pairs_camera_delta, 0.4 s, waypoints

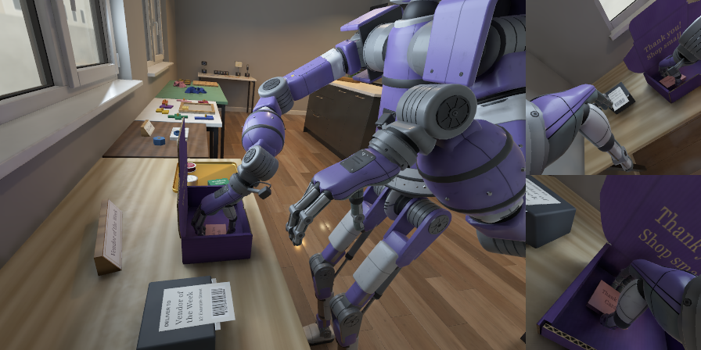R -123 154 667, -9 90 43, -97 1 -23, 50, tips 16 14 124, 21 79 125, 4 79 125, -13 78 121. L 104 83 412, -10 90 43, 97 -1 23, 96, tips 15 12 123, 21 -106 124, 4 -106 125, -13 -107 122. Camera 461, 10 -90 -43

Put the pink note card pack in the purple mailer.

R: position x=+0 y=+4 z=+2 rotation rx=-0.1 ry=-0.1 rz=+0.1 grip=-15 thumb thumb_x=-1 thumb_y=+8 thumb_z=+0 index index_x=+0 index_y=-4 index_z=+0 middle middle_x=+0 middle_y=-3 middle_z=+0 ring ring_x=+0 ring_y=-1 ring_z=+0 | L: position x=+0 y=+0 z=+0
